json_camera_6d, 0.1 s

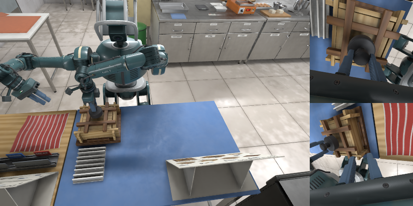R -544 -10 841, 48 55 68, -87 41 28, 26. L -320 18 895, -3 68 73, -12 -73 67, 33. Base. Camera 862, 4 -69 -72
{"right": {"position": [-0.544, -0.010, 0.841], "rotation": [0.121, 0.726, -0.677, -0.868, 0.408, 0.282], "gripper": 0.026}, "left": {"position": [-0.320, 0.018, 0.895], "rotation": [-0.992, 0.067, -0.108, -0.122, -0.728, 0.675], "gripper": 0.033}, "base": [0.000, 0.000, 0.000]}

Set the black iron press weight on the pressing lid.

{"right": {"position": [-0.543, -0.011, 0.841], "rotation": [0.121, 0.725, -0.678, -0.868, 0.408, 0.282], "gripper": 0.026}, "left": {"position": [-0.321, 0.023, 0.900], "rotation": [-0.992, 0.067, -0.109, -0.123, -0.727, 0.675], "gripper": 0.000}, "base": [0.000, 0.000, 0.000]}
